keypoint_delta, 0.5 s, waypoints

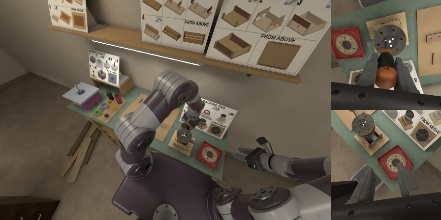R 380 595 171, -29 82 49, 87 1 50, 44. L 155 645 355, 0 100 0, -63 0 78, 33. Base. Camera 975, 0 80 61, 100 0 0

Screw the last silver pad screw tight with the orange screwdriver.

R500500500 L500500499514500454487499545 B500500500
